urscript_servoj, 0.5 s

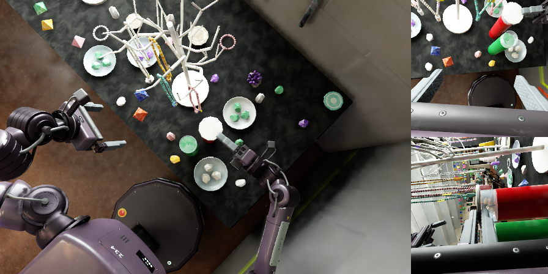R joints 43 25 -46 73 -56 38 -64, 524 66 214, -9 100 0, 0 0 -100, 6. L joints 52 124 -4 144 -68 46 -40, 316 281 409, 39 -19 -90, -17 -98 13, 110. Torso joints 699. Camera 413 19 1161, 8 9 -99, 71 -71 0
servoj([0.7576, 0.4279, -0.8089, 1.2773, -0.9859, 0.6710, -1.1200]) # right
rq_move(242) # right
servoj([0.9146, 2.1625, -0.0630, 2.5137, -1.1818, 0.8114, -0.6948]) # left
rq_move(0) # left
set_torso([0.699])

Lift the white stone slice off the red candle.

servoj([0.7581, 0.4360, -0.7851, 1.3161, -0.9887, 0.6524, -1.0858]) # right
rq_move(255) # right
